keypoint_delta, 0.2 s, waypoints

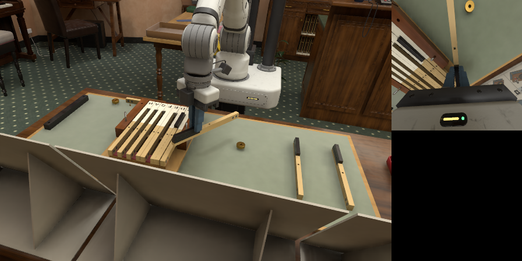R 18 403 634, 0 100 -1, 66 -1 -75, 10. Base. Camera 529, 2 55 83, 100 -4 0

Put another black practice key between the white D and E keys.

R490494513512500495489501503
